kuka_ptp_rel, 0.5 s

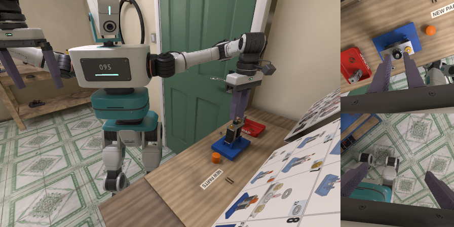R joints 132 44 -87 114 -48 105 -103, 304 -165 1158, 0 0 -100, 0 -100 0, 128. L joints 72 114 -59 115 103 -100 -146, 244 532 1009, 0 0 -100, 50 -87 0, 27. Torso joints 342. Camera 784 307 1309, -88 -6 -48, -5 100 -2

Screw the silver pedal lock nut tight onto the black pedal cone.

R: PTP_REL {A1 -0.03, A2 -0.08, A3 -0.03, A4 -0.12, A5 -0.03, A6 0.02, A7 -0.04}
L: PTP_REL {A1 0.98, A2 15.63, A3 -4.79, A4 10.17, A5 3.70, A6 5.55, A7 46.40}
L: GRIP(22.4)
